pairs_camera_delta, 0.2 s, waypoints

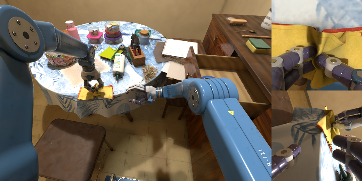R -32 30 715, -98 10 20, -19 -84 -51, 45, tips 0 -32 145, 12 31 146, -12 31 146. L -227 -7 724, -3 66 75, 100 -3 7, 0, tips 0 7 143, 12 -8 145, -12 -8 144. Head 9 47. Camera 1320, 0 -67 -74

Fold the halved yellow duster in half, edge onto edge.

R: position x=+0 y=+0 z=-1 rotation rx=+0.1 ry=+0.0 rz=+0.0 grip=+1 thumb thumb_x=+0 thumb_y=+0 thumb_z=+0 index index_x=+0 index_y=+0 index_z=+0 middle middle_x=+0 middle_y=+0 middle_z=+0 | L: position x=-3 y=-19 z=-22 rotation rx=+0.0 ry=+0.5 rz=-0.3 thumb thumb_x=+0 thumb_y=-8 thumb_z=-4 index index_x=+0 index_y=+6 index_z=-3 middle middle_x=+0 middle_y=+7 middle_z=-3 | head pan=-0.1 tilt=+0.0
